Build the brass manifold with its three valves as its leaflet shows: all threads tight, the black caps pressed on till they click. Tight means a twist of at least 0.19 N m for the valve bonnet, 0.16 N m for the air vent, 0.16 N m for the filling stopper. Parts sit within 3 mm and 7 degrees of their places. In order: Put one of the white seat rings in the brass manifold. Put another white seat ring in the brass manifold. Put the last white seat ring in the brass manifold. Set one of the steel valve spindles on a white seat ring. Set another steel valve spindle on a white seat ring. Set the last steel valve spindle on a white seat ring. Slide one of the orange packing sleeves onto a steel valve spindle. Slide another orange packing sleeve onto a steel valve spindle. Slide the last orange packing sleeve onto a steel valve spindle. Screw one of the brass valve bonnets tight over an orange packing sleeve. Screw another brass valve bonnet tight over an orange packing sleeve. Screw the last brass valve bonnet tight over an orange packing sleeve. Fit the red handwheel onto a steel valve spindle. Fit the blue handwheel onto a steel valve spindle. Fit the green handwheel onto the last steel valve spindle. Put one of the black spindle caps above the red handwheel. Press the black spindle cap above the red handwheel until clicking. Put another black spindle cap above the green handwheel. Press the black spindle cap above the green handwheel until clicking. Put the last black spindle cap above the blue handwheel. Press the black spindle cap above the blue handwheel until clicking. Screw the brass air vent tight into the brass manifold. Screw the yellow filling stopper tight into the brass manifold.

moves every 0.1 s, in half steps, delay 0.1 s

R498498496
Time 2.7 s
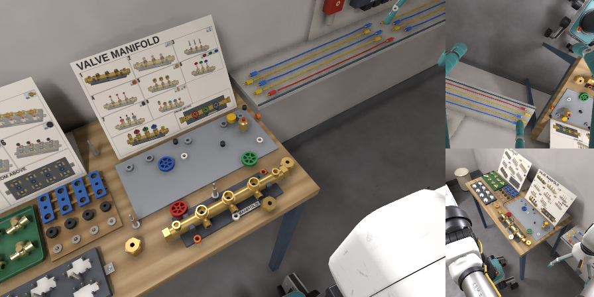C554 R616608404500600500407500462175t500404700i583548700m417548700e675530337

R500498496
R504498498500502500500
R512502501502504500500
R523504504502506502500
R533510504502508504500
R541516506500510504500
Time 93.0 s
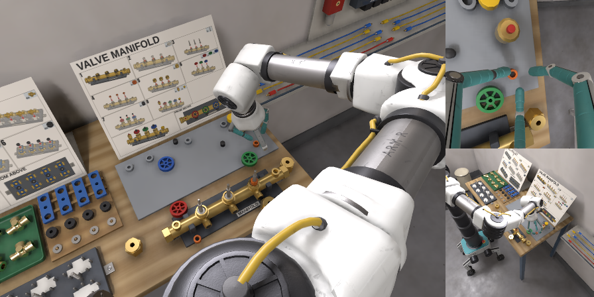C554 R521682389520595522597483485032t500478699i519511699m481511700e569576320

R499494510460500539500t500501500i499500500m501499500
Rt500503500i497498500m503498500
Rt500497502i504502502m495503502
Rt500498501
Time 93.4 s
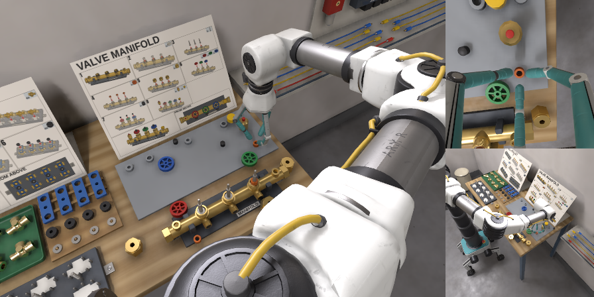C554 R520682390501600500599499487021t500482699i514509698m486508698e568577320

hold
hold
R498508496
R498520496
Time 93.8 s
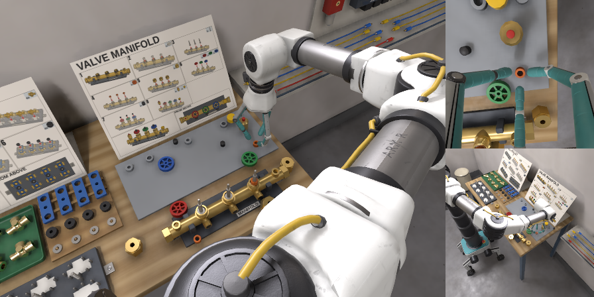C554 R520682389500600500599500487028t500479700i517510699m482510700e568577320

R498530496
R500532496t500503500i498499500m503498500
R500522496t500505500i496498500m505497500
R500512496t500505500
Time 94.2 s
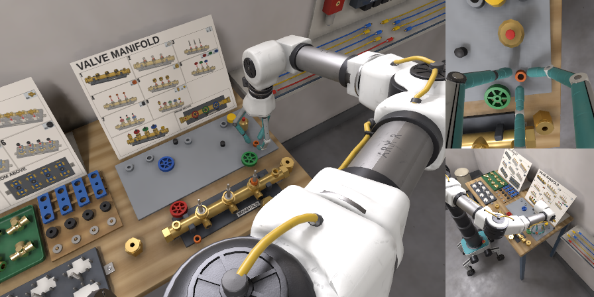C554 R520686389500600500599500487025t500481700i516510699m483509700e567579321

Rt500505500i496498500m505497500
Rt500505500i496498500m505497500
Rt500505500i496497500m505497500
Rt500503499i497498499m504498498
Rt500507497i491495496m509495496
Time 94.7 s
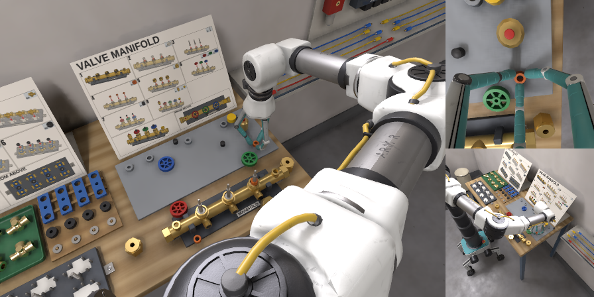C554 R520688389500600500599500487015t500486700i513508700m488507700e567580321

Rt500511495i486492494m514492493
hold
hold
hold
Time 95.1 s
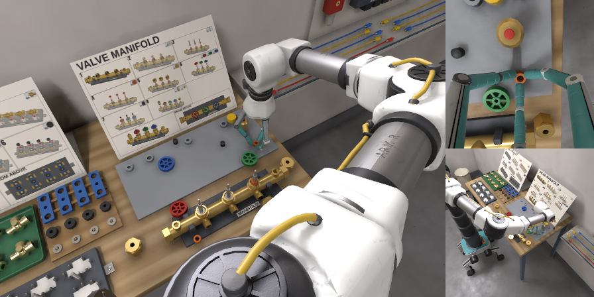C554 R520688389500600500599500487013t500488699i512507699m489507699e567580321

R497482494
R492466487
R478448464
R461440438500498500500
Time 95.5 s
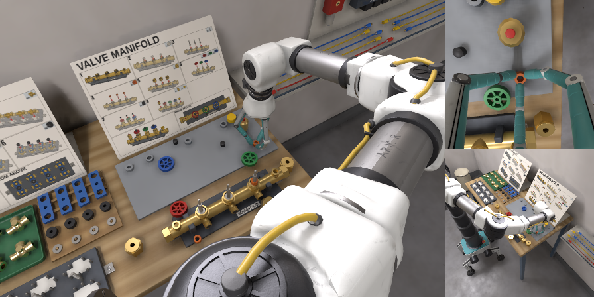C554 R520686389500600500599500487013t500488699i512507699m489507699e568579321

R444436414500496500500
R434436397
R429438389500496500500
R427438385498496500500
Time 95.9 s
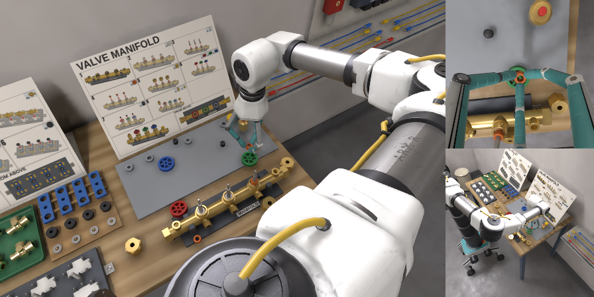C554 R512677378500600501599500488013t500488699i512507699m489507699e572575317

R427440385498494500500e513480489
R427440385
R427440383498494498500
R427440383
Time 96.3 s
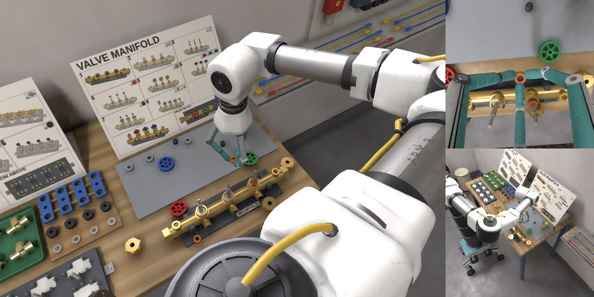C554 R501667360500600501600500491013t500488699i512507699m489507699e575572315

R427440383498494500500
R429444387t500509497i486492494
R436452398498496500500
R446466413498496500500
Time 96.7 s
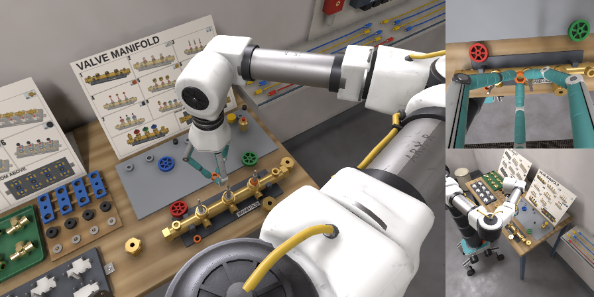C554 R489658342500600501600500494013t500488699i512507699m489507699e573571317

R461490438
R475512460
R488518479
hold
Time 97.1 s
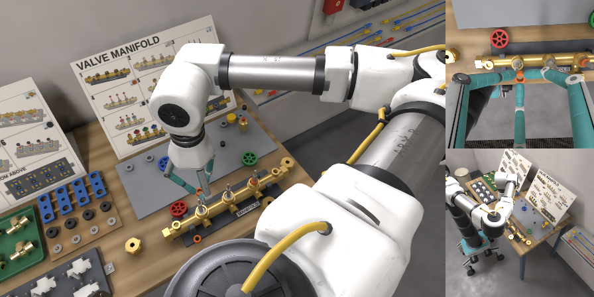C554 R482655331500600500600500495013t500487699i512507699m489507699e569572320

hold
hold
hold
R498508496502500498500
R494520497504500496500e489500509
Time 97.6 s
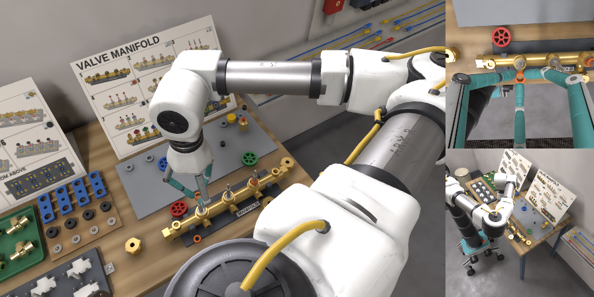C554 R482657330500600500600500495013t500487699i512507699m489507699e569573321

R494534497e487504510
R494542499e492510505
R498538496
R500532496
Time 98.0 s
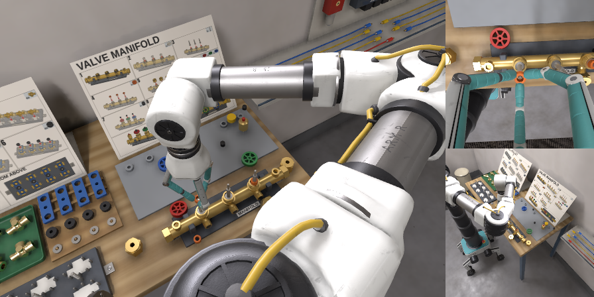C554 R481662330502600501600498495013t500487699i512507699m489507699e567574323

R500526496
R500528498
R500536498
R500540498
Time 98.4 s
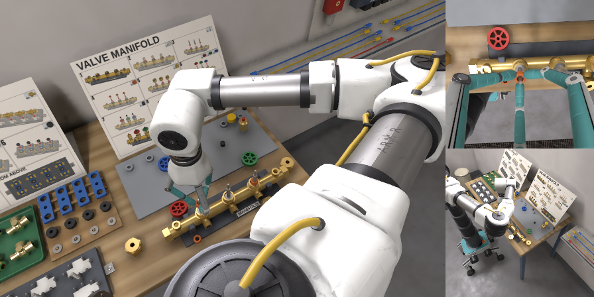C554 R481667330502600501600498495013t500487699i512507699m489507699e566576323

R500540496
R498532496
R500520496
hold
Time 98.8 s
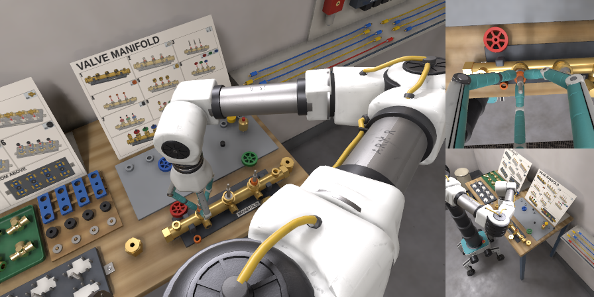C554 R481673330502600501600498495013t500487699i512507699m489507699e565578323

R500502498
hold
hold
R498498498500502498500t500504499i493496498m507496498
R498498498500504498500t500499500i500500501m501500500
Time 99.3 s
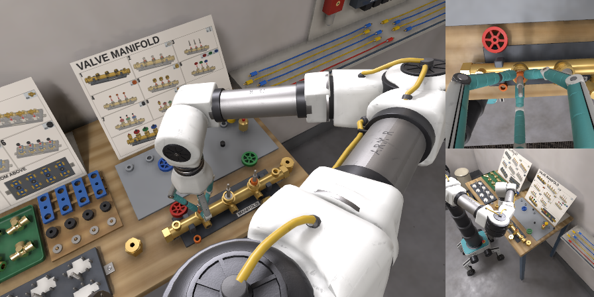C554 R482675330502600501600498495013t500487699i512507699m489506699e565579323

Ri501500500m499501500
R500496498t500499500i501501500m498501500
R500484496t500498500i502501500m498501500
R500466496t500497500i502501500m498501500
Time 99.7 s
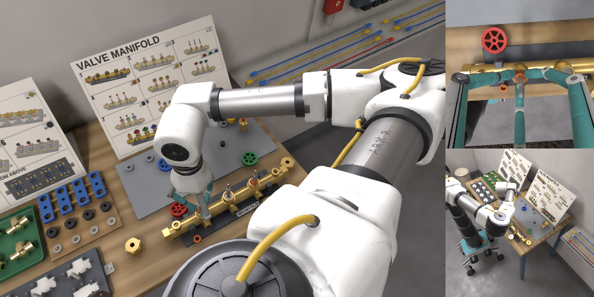C554 R481675330502600501600498494017t500485699i513508700m487508699e565579323

R498438496t500497500i503502500m497502500
R498414496502500500500t500497500m497502500
R497402492504498502500i502501500
R498408486506496501500i500499500m499500500
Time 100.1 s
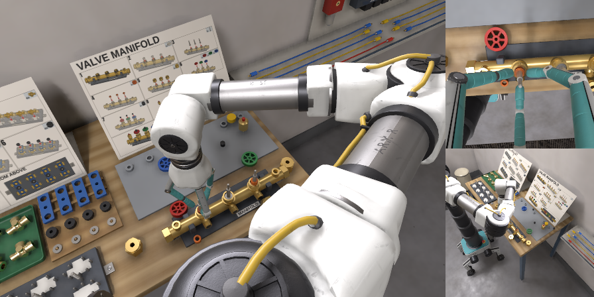C554 R482667330502600501600498494024t500482699i516510700m484509699e566577323

R501440470510492501500i500499500m501500500
R502476449512488499500m501500500
R502516427504486496500e498502500
R500546411493484489500
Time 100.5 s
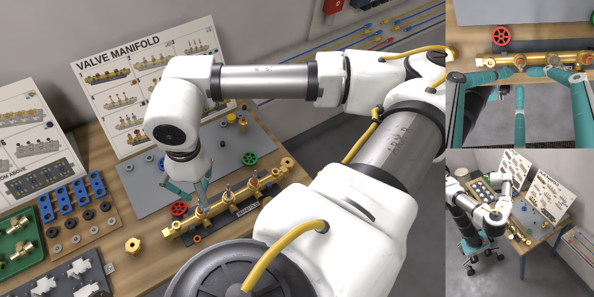C554 R482656327501600506600499497025t500481699i517509700m484510699e568573322

R498568412489484487500
R496582424492486487500
R493590453509488495500
R489592477527488505500
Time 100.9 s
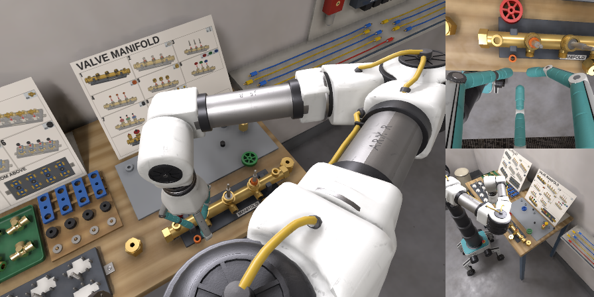C554 R482666314507600503600493506025t500481699i517509700m484510699e563578326

R489580495536490512500
R492560501536492514500
R494534501525496511500
hold
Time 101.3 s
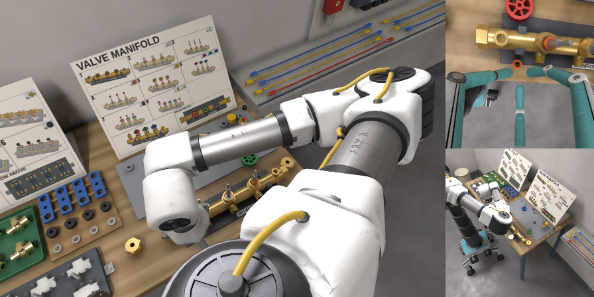C554 R481679313503598518599495510025t500481699i517509700m484510699e560585326

hold
R498498498502500502500
R498498498
hold
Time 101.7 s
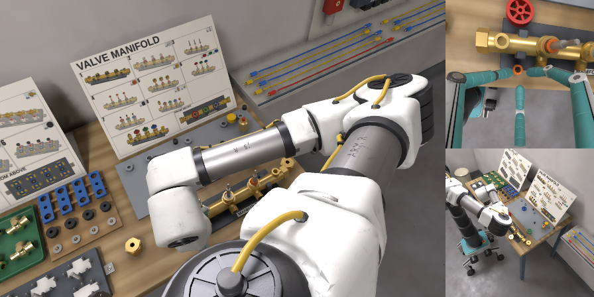C554 R480681313500597524599497511025t500481699i517509700m484510699e560587325

R496506500
R492518505
R491530507
R489534509
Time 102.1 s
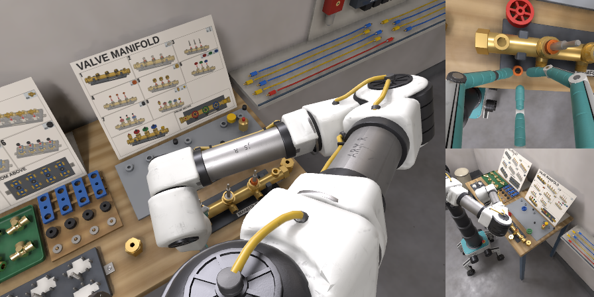C554 R480682314500597525599498511025t500481699i517509700m484510699e560587325

R493530507t500504500i495498500m504497500
R494520505
Rt500504500i495497500m504497500
Rt500504500i495497500m504498500
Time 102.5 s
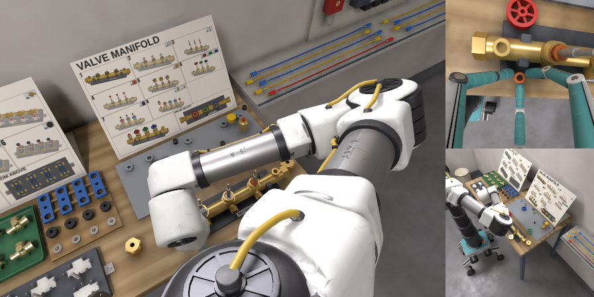C554 R479687316500597524599498511018t500484699i513508700m487508699e558590326

Rt500500501i500499500m501500500
Rt500503499i494496497m505497498
Rt500507497i489493495m510494496
Rt500511496i485491494m514492494
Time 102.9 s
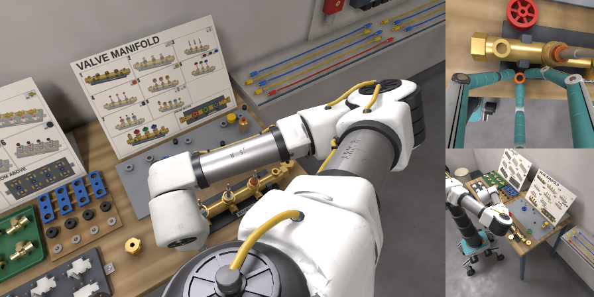C554 R479688316500597525599498511016t500485700i512507700m488507700e558590326

Ri486492495
Rt500509497
Ri486493495
hold
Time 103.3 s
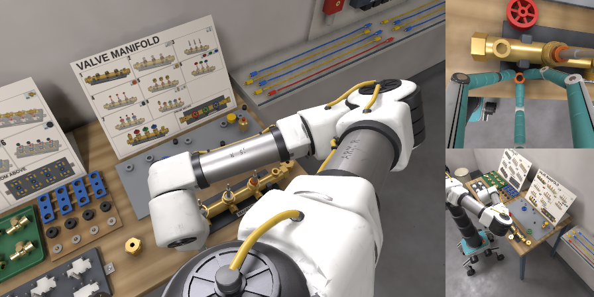C554 R479688316500597525599498511013t500486699i511506699m489507699e558590326

hold
R498484496
R498466498498500500500e512474499
R498432498489502495500
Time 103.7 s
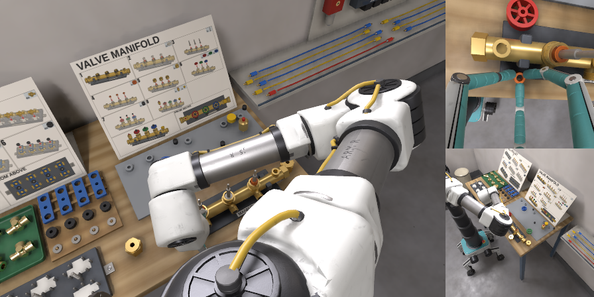C554 R479687316500597525599498511012t500487698i510506698m490507699e558590326

R498404504481502490500t500509497i490496496m511489495
R501380510475504489500
R508370519473506489500
R529380539483506496500
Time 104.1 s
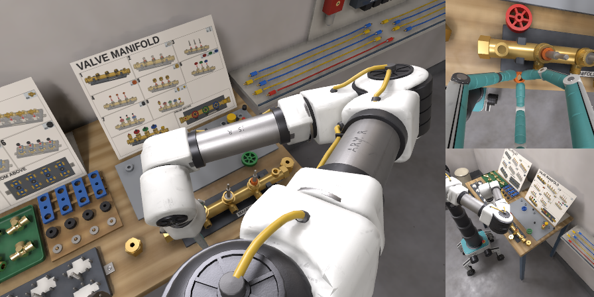C554 R479675316503599517599495510010t500487698i509505698m490507699e559583327

R551398559494506503500
R571426577511504507500i489497496m511489495
R582448585521504510500
R580468582525504507500
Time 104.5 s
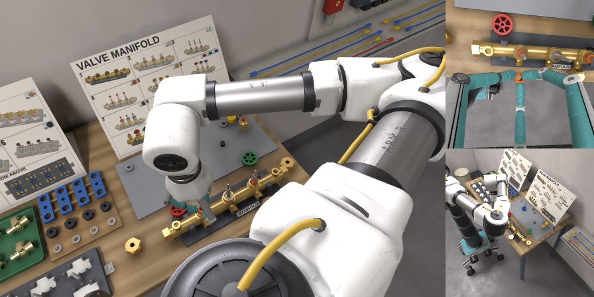C554 R485658324504599511600495507010t500487698i509505698m490507699e570573320

R568484573523506506500t500507498i492496497m510491496
R548504553516504502500t500505499i495496498m509494497
R528518533
R512520515
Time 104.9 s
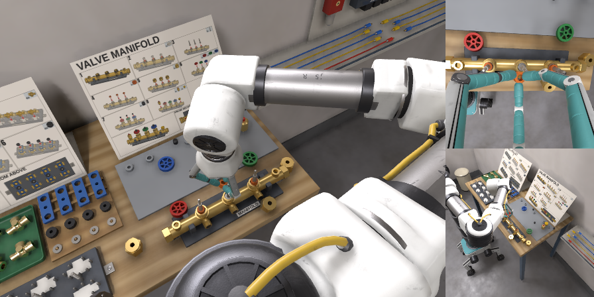C554 R497655337501597523600498504011t500487698i508506699m488505699e582568306

hold
hold
hold
hold
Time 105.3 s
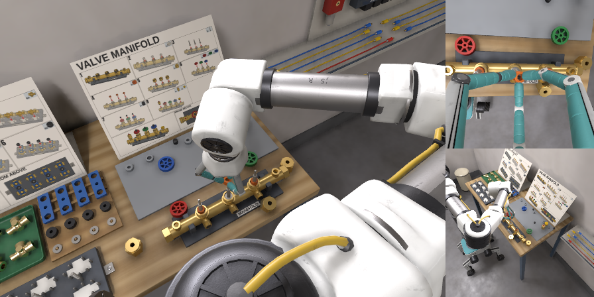C554 R499657339501597524600498504011t500487699i508506699m489505699e582568305

hold
R497498494507500493500
R495498491513500487500i495496498
R493498489520500480500
R491498489524500477500
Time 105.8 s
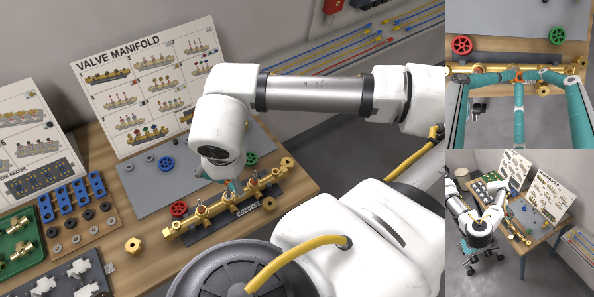C554 R499657339505596528600494504011t500487699i509506699m489505699e581569306

R491498489524500477500e452514556
R493498489522500477500e456516553
R495496492516500484500
hold
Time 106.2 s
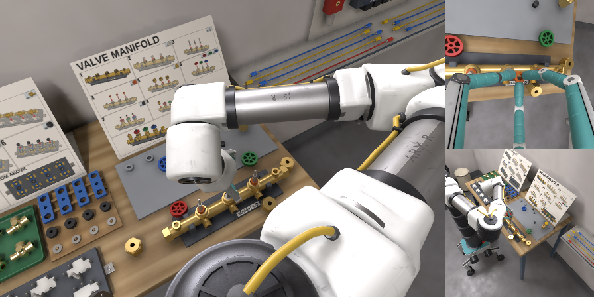C554 R498657339516590540598482503011t500487699i509506699m489505699e574571316

R498498496
Rt499507498i496496498m508495497
hold
hold
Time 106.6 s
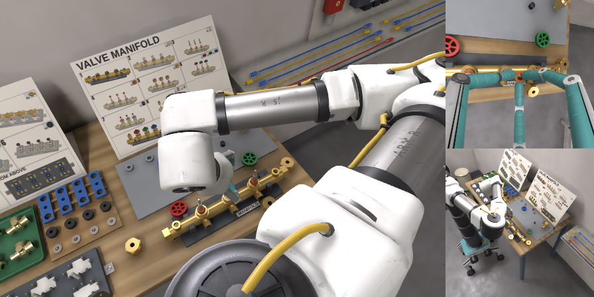C554 R498657339518589542598479502011t500487699i509505699m490506699e571573319

R500508496502500500500
R500520496506500499500
R500534496
R498540496
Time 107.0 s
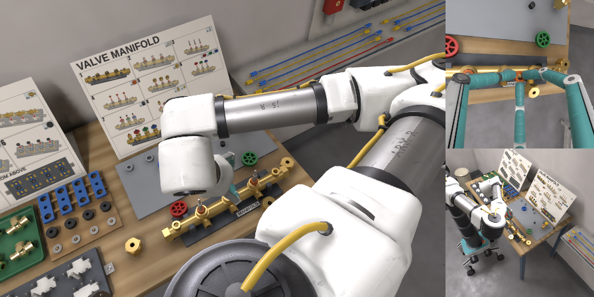C554 R499659339519588543598479501011t500487699i510505699m490506699e570573319

R498538496
R500530496m508493496
R500524496
R500522496
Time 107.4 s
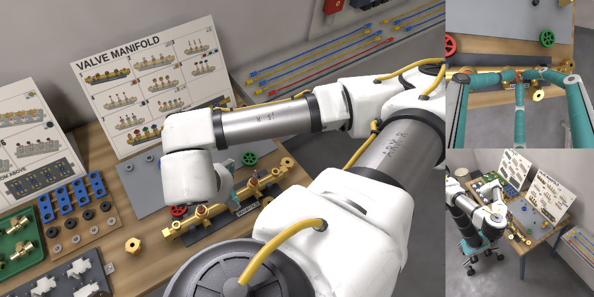C554 R499665339519588544598479501011t500487699i510505699m490506699e569576320

R498530496500500502500
R498542496t500506498i491495497m507492497
R498542498t500505498i492496497m505495498
R498534498t500506498i490494496m506495498
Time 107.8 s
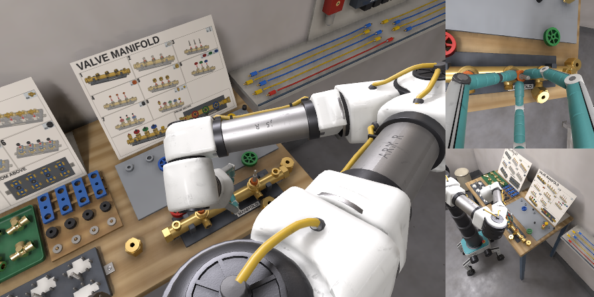C554 R498670339518588544598479501011t500488698i512507699m491504698e569578320

R498522498t500507497i487491495m508496497
Rt500508497i486490494m509495497
hold
Rm509495497
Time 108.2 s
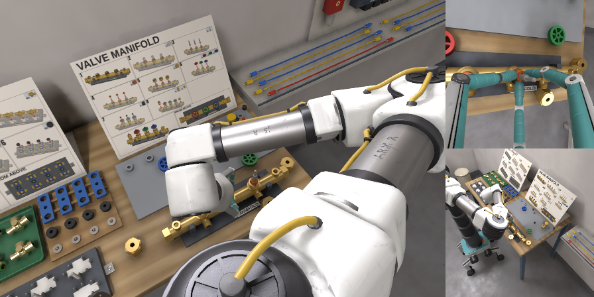C554 R498673339518588544598479501010t500488697i512507699m491504698e568580320

R500500496
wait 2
R500502496t500507498m509497497
R500502496500502500500t500504499i493495498m505498499
R500502496500504500500t500500499i499500500m500499500
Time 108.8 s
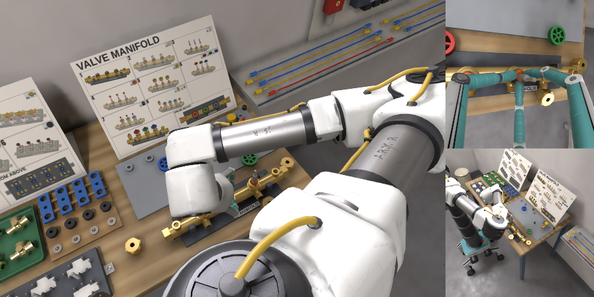C554 R498673338518588544598480501010t500488698i512507699m492504698e568580320

Rt500499500i501500500m499500500
Rt500498500i501501500m498501500
R500490496t500498500i501501499
R500476496t500498500i502501500m498501500
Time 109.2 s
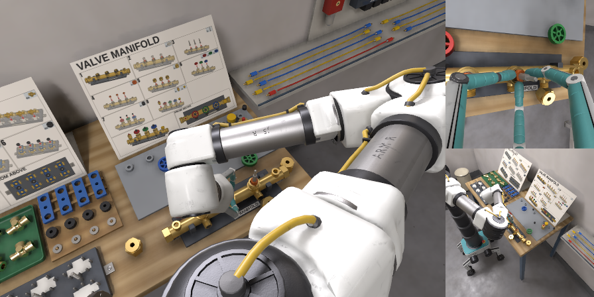C554 R499674338518588544598480500015t500486698i514508700m490505698e568581320

R500448498496502500500t500497500i503501500m497501500
R498418500490504497500t500498500i502501500m498501500
R502398504482504500500t500500502i497498500m500501501
R509394509476502505500t500500502
